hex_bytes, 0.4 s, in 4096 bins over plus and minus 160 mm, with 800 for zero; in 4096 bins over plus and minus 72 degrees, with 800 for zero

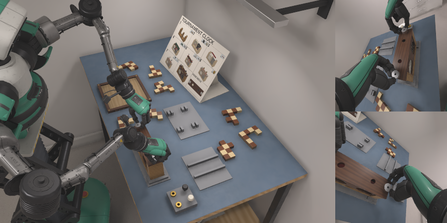R -43 960 724, 2 100 0, 94 -2 33, 17, tips 5 34 122, 24 69 125, 5 63 124, -10 43 57, -22 42 52. L -117 960 909, 0 100 1, -87 -1 49, 8, tips 13 -31 123, 23 -59 125, 6 -50 121, -10 -43 56, -22 -42 51. Base. Camera 1096, 0 70 71, 100 0 0

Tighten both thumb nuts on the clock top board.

78E81B7EB7ED7F380EFFF8008008008008008008008008008008008008008008007D58097DA8007F4807FF4800800800800800800800800800800800800800800800800800800
